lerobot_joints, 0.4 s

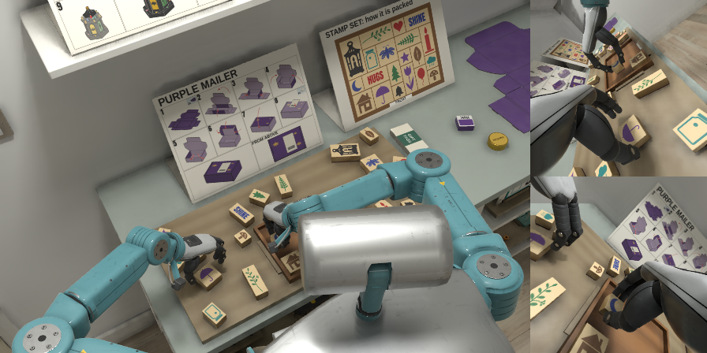R joints 91 19 -86 116 44 -94 87, 481 -7 83, 1 0 -100, 99 11 1, 27, tips 15 24 124, 21 66 125, 4 67 125. L joints 110 59 -109 114 102 -42 -20, 476 177 72, 0 0 -100, -38 93 0, 65, tips 15 -7 124, 21 -87 125, 4 -87 125. Torso joints 231. Base. Camera -226 267 1182, 61 -22 -76, -39 -92 -5
{"right_j1.pos": 90.7, "right_j2.pos": 19.3, "right_j3.pos": -85.7, "right_j4.pos": 116.2, "right_j5.pos": 44.0, "right_j6.pos": -93.6, "right_j7.pos": 86.6, "right_grip.pos": 28, "right_thumb_x.pos": 15.2, "right_thumb_y.pos": 24.5, "right_thumb_z.pos": 124.2, "right_index_x.pos": 20.6, "right_index_y.pos": 65.7, "right_index_z.pos": 125.5, "right_middle_x.pos": 4.1, "right_middle_y.pos": 66.9, "right_middle_z.pos": 125.0, "left_j1.pos": 110.2, "left_j2.pos": 58.6, "left_j3.pos": -109.4, "left_j4.pos": 113.7, "left_j5.pos": 102.0, "left_j6.pos": -41.9, "left_j7.pos": -20.1, "left_grip.pos": 68, "left_thumb_x.pos": 15.1, "left_thumb_y.pos": -6.7, "left_thumb_z.pos": 124.3, "left_index_x.pos": 21.3, "left_index_y.pos": -86.9, "left_index_z.pos": 125.4, "left_middle_x.pos": 4.2, "left_middle_y.pos": -87.1, "left_middle_z.pos": 125.5, "t1.pos": 231.2, "forward.pos": 0.0, "left.pos": 0.0, "turn_left.pos": 0.0}

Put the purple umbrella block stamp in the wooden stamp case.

{"right_j1.pos": 87.8, "right_j2.pos": 19.0, "right_j3.pos": -88.0, "right_j4.pos": 114.8, "right_j5.pos": 40.2, "right_j6.pos": -92.2, "right_j7.pos": 87.6, "right_grip.pos": 12, "right_thumb_x.pos": 16.3, "right_thumb_y.pos": 35.3, "right_thumb_z.pos": 121.8, "right_index_x.pos": 20.3, "right_index_y.pos": 57.7, "right_index_z.pos": 123.5, "right_middle_x.pos": 4.2, "right_middle_y.pos": 64.3, "right_middle_z.pos": 124.0, "left_j1.pos": 107.0, "left_j2.pos": 58.0, "left_j3.pos": -110.2, "left_j4.pos": 112.8, "left_j5.pos": 99.6, "left_j6.pos": -39.2, "left_j7.pos": -20.5, "left_grip.pos": 52, "left_thumb_x.pos": 15.2, "left_thumb_y.pos": -15.0, "left_thumb_z.pos": 124.4, "left_index_x.pos": 21.3, "left_index_y.pos": -78.2, "left_index_z.pos": 125.4, "left_middle_x.pos": 4.2, "left_middle_y.pos": -78.3, "left_middle_z.pos": 125.5, "t1.pos": 231.2, "forward.pos": 0.0, "left.pos": 0.0, "turn_left.pos": 0.0}
